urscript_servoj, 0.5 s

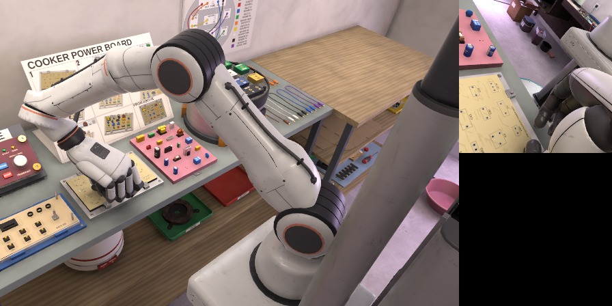R joints -23 45 83 -44 111 135, 524 146 14, -4 -4 -100, -82 -57 6, 8, tips 24 45 153, 25 89 157, 9 61 105, -14 57 94, -31 55 84. Torso joints 472. Base. Camera -111 488 780, 49 -60 -64, -69 -71 15
servoj([-0.4100, 0.7832, 1.4569, -0.7669, 1.9458, 2.3612])
rq_move(239)
set_thumb([0.024, 0.045, 0.153])
set_index([0.025, 0.089, 0.157])
set_middle([0.009, 0.061, 0.105])
set_ring([-0.014, 0.057, 0.094])
set_little([-0.031, 0.055, 0.084])
set_torso([0.472])
set_base([0.000, 0.000, 0.0000])

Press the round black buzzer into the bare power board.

servoj([-0.4097, 0.7936, 1.4562, -0.7635, 1.9387, 2.3646])
rq_move(237)
set_thumb([0.024, 0.044, 0.156])
set_ring([-0.014, 0.057, 0.093])
set_little([-0.030, 0.055, 0.084])
